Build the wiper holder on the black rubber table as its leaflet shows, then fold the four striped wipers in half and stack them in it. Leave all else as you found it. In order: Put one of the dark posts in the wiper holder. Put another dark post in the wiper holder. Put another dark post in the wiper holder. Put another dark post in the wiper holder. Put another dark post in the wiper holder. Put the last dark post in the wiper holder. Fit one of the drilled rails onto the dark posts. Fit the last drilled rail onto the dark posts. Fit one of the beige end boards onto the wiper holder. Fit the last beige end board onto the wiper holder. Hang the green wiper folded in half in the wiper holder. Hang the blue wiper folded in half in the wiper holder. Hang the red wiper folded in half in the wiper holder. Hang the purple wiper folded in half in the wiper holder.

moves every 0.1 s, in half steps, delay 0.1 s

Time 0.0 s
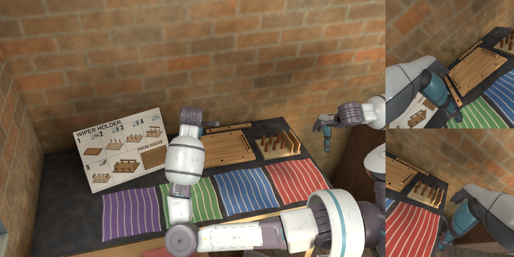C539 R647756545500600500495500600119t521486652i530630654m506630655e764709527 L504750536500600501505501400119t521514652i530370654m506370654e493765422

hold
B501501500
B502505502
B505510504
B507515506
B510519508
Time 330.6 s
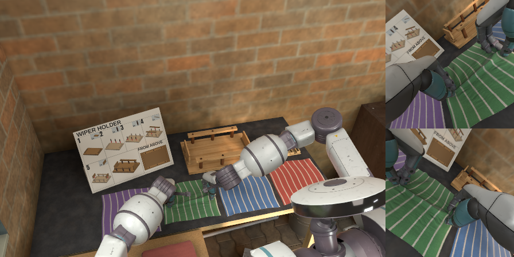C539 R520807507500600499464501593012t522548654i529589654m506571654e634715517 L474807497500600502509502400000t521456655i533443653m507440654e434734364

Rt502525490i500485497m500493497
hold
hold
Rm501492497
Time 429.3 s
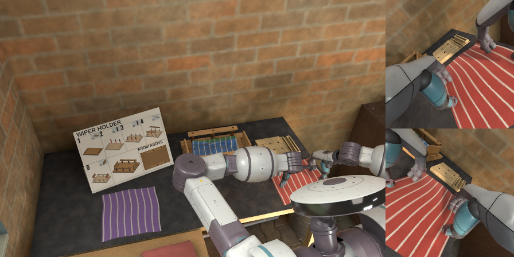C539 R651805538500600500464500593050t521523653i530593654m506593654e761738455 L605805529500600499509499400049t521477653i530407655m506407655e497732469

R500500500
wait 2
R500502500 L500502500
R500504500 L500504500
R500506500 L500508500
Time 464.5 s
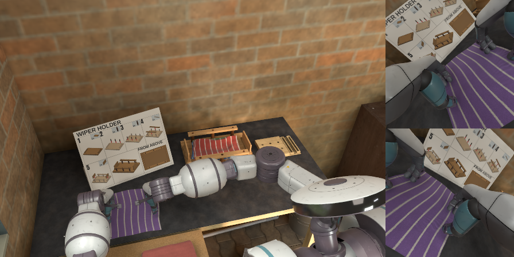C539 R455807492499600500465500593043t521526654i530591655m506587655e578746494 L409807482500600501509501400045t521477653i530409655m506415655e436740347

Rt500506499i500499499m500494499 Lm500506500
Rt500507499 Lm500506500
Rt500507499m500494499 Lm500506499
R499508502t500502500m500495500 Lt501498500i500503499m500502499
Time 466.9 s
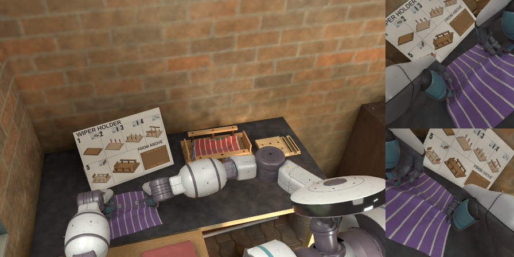C539 R454807492499600500464500593000t523553650i530571652m506569654e578746494 L409807482500600502509502400005t522453654i530415655m506440655e436740347

R498500499t500507498i499496499m500494498 Lt500493499
R499498502 Lt500493498i500505499m500502499
R499496502i500496499 Lt501486495i500509498m501504498
R499494502t500505498i500496499 Lt501481493i499513497m501506497
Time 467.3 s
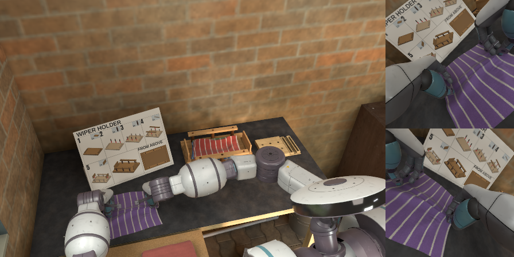C539 R454807492499600500464500593000t523556649i529570652m506565653e578746494 L409807482500600502509502400000t522449654i530417655m505440655e436740347

R498490499m501497499 Lt501483493
R500486500t500506498
R500486500 Lt500491496
R500492500i500495499m500497499
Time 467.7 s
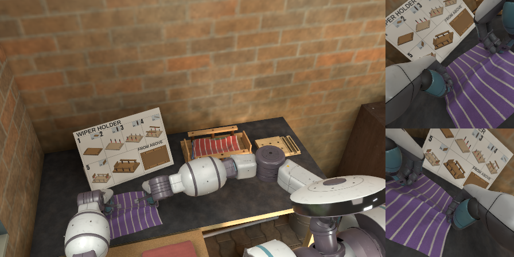C539 R454804492499600500465500593000t523555650i530570652m506565653e578745494 L409807483500600502509502400000t523439650i529424653m506442654e436740347

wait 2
Rt500507498i500494498m500496499
R500500500
hold
Rt500508497i499493498m500496498
L500498500
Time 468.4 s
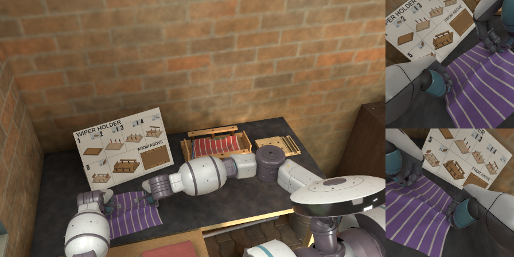C539 R454804492499600500464500593000t523556650i530570653m506562653e578744494 L409807483500600502509502400000t523439650i529424653m506442654e436740347

Rt501508497 L500490500
L500482500
L500480500m500503498
L500486500
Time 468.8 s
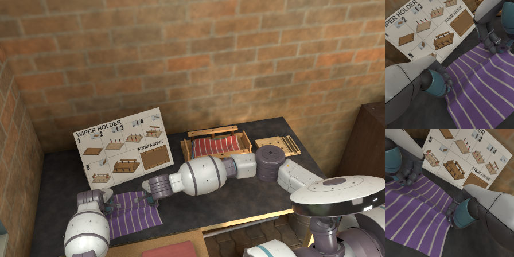C539 R454804492499600500464500593000t522556650i529570653m506561652e578744494 L409805482500600502509502400000t523439650i529424653m506442653e436739346

hold
Ri500492497 Lm500499498
hold
Lm500499499
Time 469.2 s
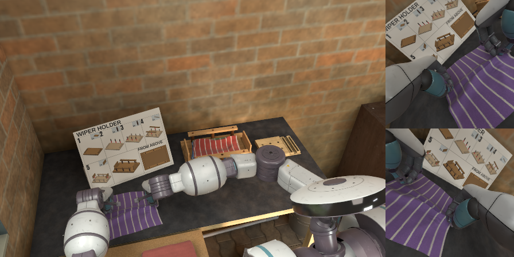C539 R454804492499600500464500593000t522556650i529570653m506561652e578744494 L409803482500600502509502400000t523439650i529424653m506443653e436739346

Lt500496498i500503499m500498500
L501498498t499510501i501496500m500490502
L501496498t498529504i501485502m499475504
L501496496t498543504i501479502m498460505
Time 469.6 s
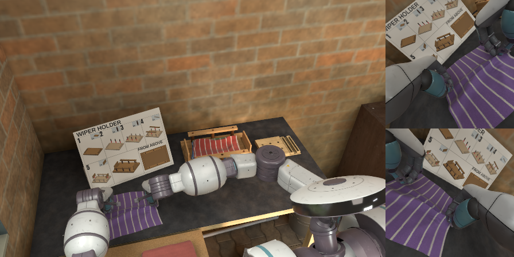C539 R454804492499600500464500593000t522556650i529570653m506561652e578744494 L409803482500600502509502400000t523441650i530422653m506436653e436739346

L501496496i500482501m500471501
L501498496t499521500
L501500496t500508499m501496498
L502500494i500500499
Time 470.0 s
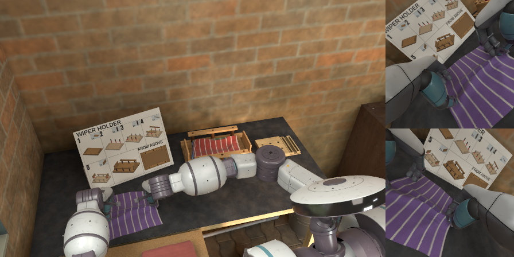C539 R454804492499600500464500593000t522556650i529570653m506561652e578744494 L409803482500600502509502400058t521481654i530402655m505403655e436739345

L502500494
L501500496
L501500496i500500501
L500500496
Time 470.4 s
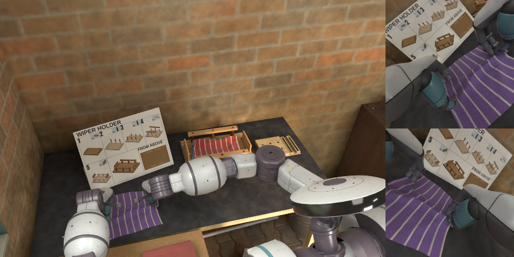C539 R454804492499600500464500593000t522556650i529570653m506561652e578744494 L409803481500600502509502400060t521482653i530402654m505402655e436739344

L500500496
hold
L501502498
L501504498
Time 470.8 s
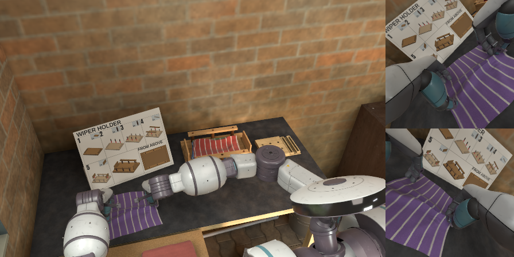C539 R454804492499600500464500593000t522556650i529570653m506561652e578744494 L409803480500600502509502400060t521482653i530402655m505402655e436739344

L501506498
L500506500
L500508500
L500508500
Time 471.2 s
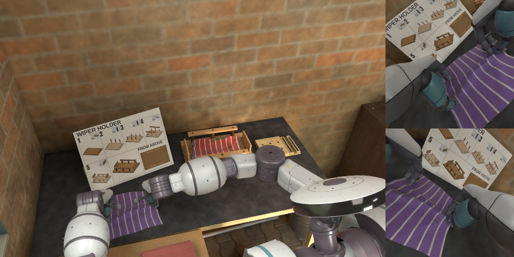C539 R454804492499600500464500593000t522556650i529570653m506561652e578744494 L409804480500600502509502400060t521482653i530402655m505402655e436739343

L500510500
L500508500
L500508500
hold
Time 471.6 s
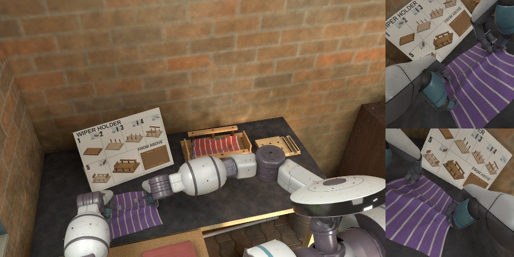C539 R454804492499600500464500593000t522556650i529570653m506561652e578744494 L409806480500600502509502400060t521482653i530402655m505402655e436740344

hold
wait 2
L500504500
L500506500
L500508500
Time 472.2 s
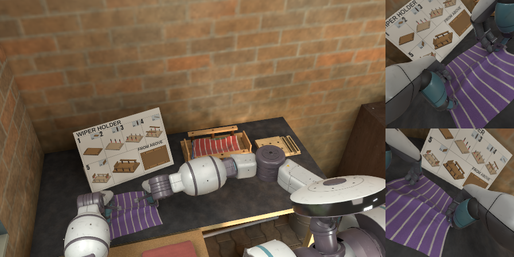C539 R454804492499600500464500593000t522556650i529570653m506561652e578744494 L409807480500600502509502400060t521482653i530402655m505402655e436740344

L500506500
L500508500
Li500500499
hold
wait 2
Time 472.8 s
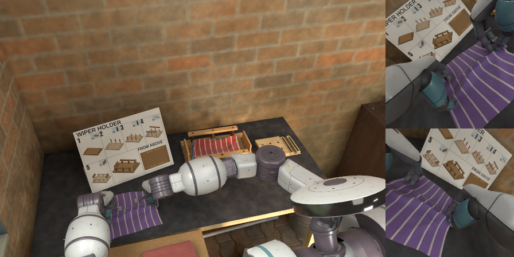C539 R454804492499600500464500593000t522556650i529570653m506561652e578744494 L409807480500600502509502400060t521483653i530402654m505402654e436740344

Lm501500500
hold
Lt500499501
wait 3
Lt501504500i500496501m500496500
Lt501507500i500495501m499495500
L500508500500500500500t501508499
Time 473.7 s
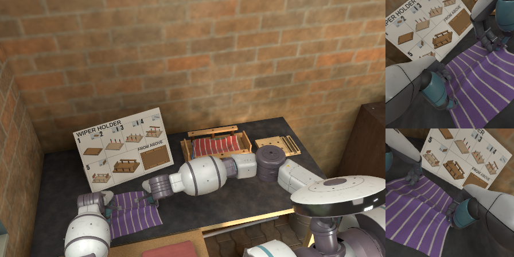C539 R454804492499600500464500593000t522556650i529570653m506561652e578744494 L409807480500600501509501400060t521482654i530401654m506401654e436740344

Lt501508500i500497500
Lt500507500m500499500
Lt500501500i500497500
Lt499499500
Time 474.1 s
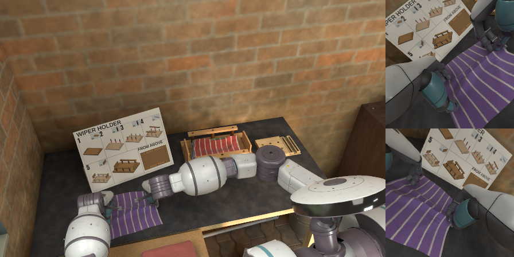C539 R454804492499600500464500593000t522556650i529570653m506561652e578744494 L409807480500600502509502400071t522489653i530398655m505397654e436740344

Li500497500
Lt499499500i500496500
Lt499498500
Li500496499
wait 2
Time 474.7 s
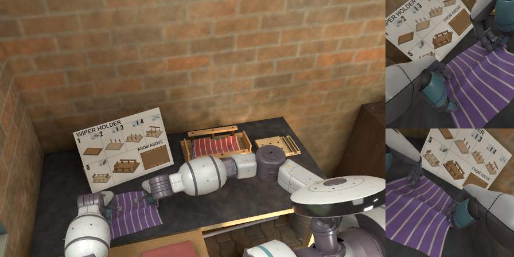C539 R454804492499600500464500593000t522556650i529570653m506561652e578744494 L409807480500600501509501400071t521488653i530396654m506397654e436740344

Li500499500
Lt499497499i500502500
R498498499 Li500502501
R498492499 Li500502501
R498488499 Lt500498500
R498486499 Lt500500501i500502500
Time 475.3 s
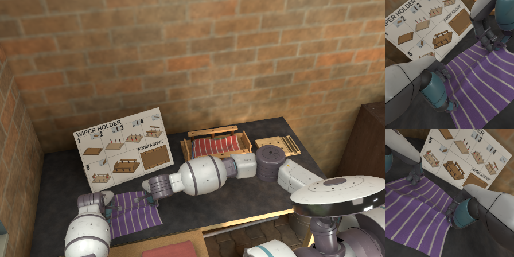C539 R454803492499600500464500593000t522556650i529570653m506561652e578744494 L409807480500600502509502400069t521486653i530396655m506397654e436740344

R499486497 Lt501501501m501499501
R499484497
R497484497 Lt501502500
R496486499 Lm500498500
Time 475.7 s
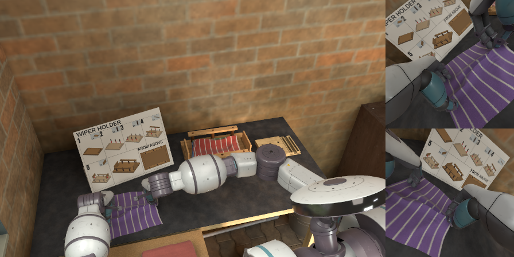C539 R454800491499600500464500593000t522556650i529570653m506561652e578743494 L409807480500600501509501400068t521486653i530397655m506397655e436740344

R498490499
R499492502e500488500 Lt500503500
hold
hold
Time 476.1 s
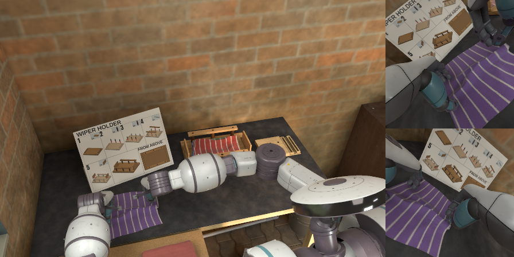C539 R454798491499600500464500593000t522556650i529570653m506561652e577741494 L409807480500600501509501400069t521486653i530397655m506397654e436740344

Rt499492503i500502501m500502502
Rt499496503i500499501m500504502
Lt501503500
Ri500496500m500502501 L500500500
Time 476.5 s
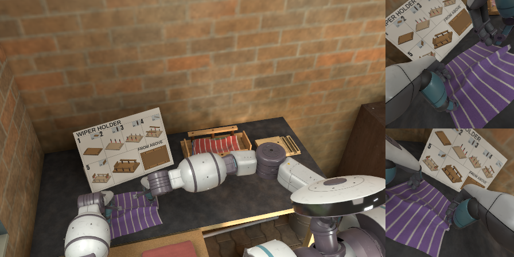C539 R454797491499600500464500593000t522552652i529571654m506562654e577740493 L409807480500600501509501400069t521487653i530397654m506397654e436740344

Ri500496500
Ri500495500 Lt500501500m500498500
Rt501506498i500497499m500498499 Lt500499500m500499500
Rt501511496i500494497m500497498
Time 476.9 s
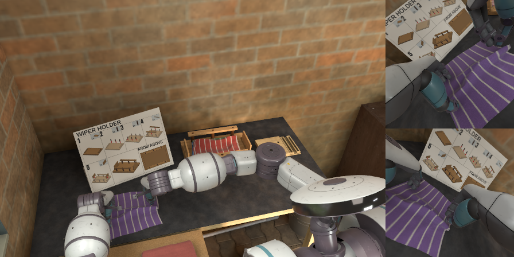C539 R454797491499600500464500593000t521551653i529567655m506564655e577740493 L409807480500600501509501400072t522489653i530397655m506396654e436740344

hold
Rt501509497i500495498 Lt499498500i500501500
R499500502t501504499i500497499m500501500 L499498502t499495500i500505500m500504500
R499500504t500496500i500503500m500507501 L499494502t499492500i500508500m500508500
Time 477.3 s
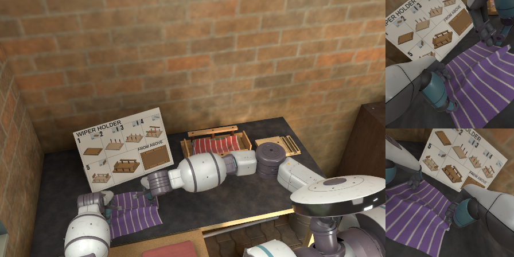C539 R454797491499600500464500593000t521553652i530567654m505563653e577740493 L409807480500600501509501400071t522487653i530397655m506396654e436740344

R499500508t500488500i500507500m500509500 L499488502t500490500i500511500m500511500
R498502510t500488501i500508501m500511501 L499482502t500489500i500511500m500512500
R499502515t500491501i500506501 L499480504t500490500i500511500m500511500
R497502518501498498500i500502500 L498482510t500491500i500511500m500511500
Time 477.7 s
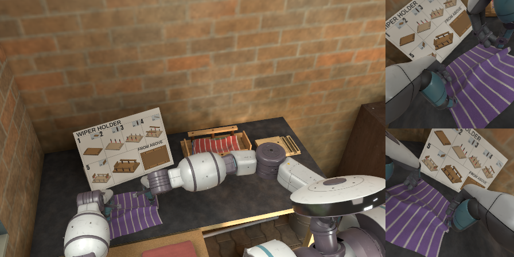C539 R453797493499600500465500593010t521543653i530574655m505573654e577740494 L409804480500600501509501400047t521476653i530410655m506408654e436739344

R496502522 L498486516t500491500i500511500m500511500
R495502526 L498490523t500491500i500510500m500511500
R496504528 L495494526t500490500i500505500m500505500
R496504528 L494496528t500496500i500504500m500505500
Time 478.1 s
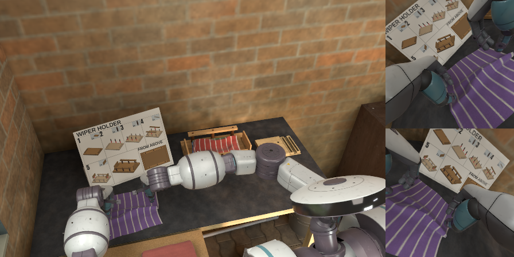C539 R453798497500600500464500593014t521541653i530575654m505575655e577741493 L409801484500600501509501400023t521466653i530423655m506422655e436739347

R496506526 L494496528t500497500
R495506526498500499500 L494498528t500499499m500501499
R495508526e498498499 L492500527t501491498i500506498m500503499
R495508526 L496504528t500498500i500499500m499500500
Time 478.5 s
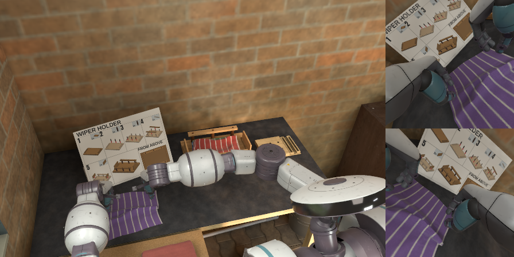C539 R452799503501600499464501593014t521541653i530575654m505576655e577742493 L407801489500600501509501400016t522461653i530425655m506425654e435740353

R496510526 L495506526499500502500t500497499i500502499m500501500
R497508525 L495506526t500494498i500504499m500502499e499494525
R497512520 L496508522t500501501i500498501m500499501
R498516516 L496510518i500497501m500499501
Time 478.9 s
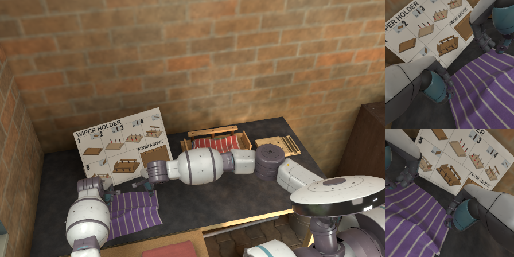C539 R451801508501600499464501593014t521541653i530575654m505576655e577742493 L406802495500600501509501400007t522455651i530429653m506426654e435740359

R498522510 L498516512
R498520506 L497516507
R499516502 L499512502t500501500
R500512500 L500508500
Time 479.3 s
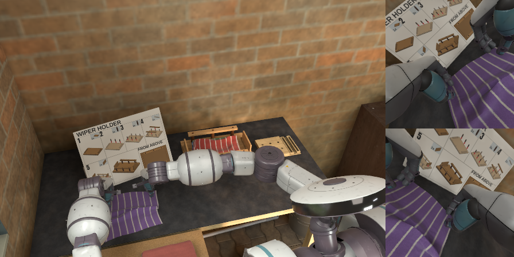C539 R451805510501600499464501593014t521541653i530575654m505576655e577744493 L406805497500600501509501400013t522459653i530425655m506425655e434740362

L500506500
hold
hold
hold
